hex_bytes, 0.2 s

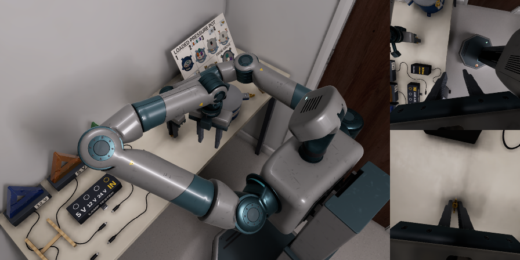R -113 1174 859, 0 100 0, -78 0 62, 17. L 42 861 597, 0 100 0, 91 0 -40, 50. Base. Camera 1189, -1 80 60, 100 1 0

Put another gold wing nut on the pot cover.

7FD8037AE7F780A800FF38008008008008008009BD800800800
